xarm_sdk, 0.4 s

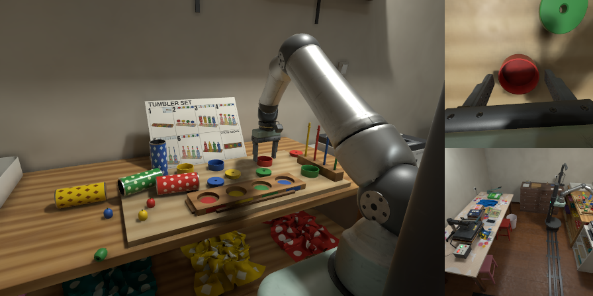R 645 -171 51, 0 0 -100, 0 100 0, 81. Base. Camera -148 396 419, 86 -40 -33, -42 -91 1
arm.set_servo_cartesian([645.1, -171.1, 51.5, 180.0, 0.0, -180.0])
arm.set_gripper_position(626)
base.move(0.0, 0.0, 0.0)

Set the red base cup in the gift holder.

arm.set_servo_cartesian([644.6, -171.0, 45.3, 180.0, 0.0, -180.0])
